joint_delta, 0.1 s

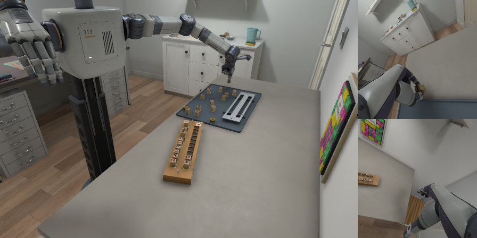R joints 99 74 -63 120 -97 93 -137, 469 -328 1261, 0 0 -100, 100 0 0, 96, tips 15 -12 123, 21 106 124, 4 106 125, -13 107 122, -28 104 102. L joints 71 85 -100 66 65 -78 120, 318 778 916, 0 0 -100, 63 -78 0, 5, tips 15 -32 124, 16 -60 125, 7 -44 63, -10 -42 57, -22 -42 51. Torso joints 771. Base. Camera 1046 -487 1434, -59 63 -50, 73 69 1

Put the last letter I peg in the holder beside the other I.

R500501500501501500500500 L514515515521488476493495t502484494i503516494m500500500r499499499l500500500 B500500500
